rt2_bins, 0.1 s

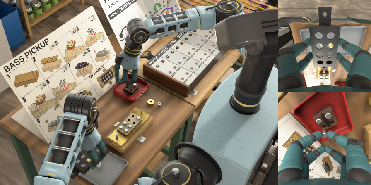R 531 -144 61, 13 22 -97, -87 49 0, 7, tips 18 -11 130, 19 12 130, -19 7 129, -19 -6 128. L 393 192 100, 0 0 -100, 100 1 0, 48, tips 19 32 130, 19 -32 131, -19 -32 131, -19 32 131. Base. Camera -73 584 1016, 40 -55 -73, -80 -60 1

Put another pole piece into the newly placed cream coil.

0 124 133 134 128 128 124 255 128 128 128 128 128 128 128 128 128 128 128 128 128 128 128 128 128 128 179 128 128 128 128 128 128 128 128 128 128 128 128 128 128 128
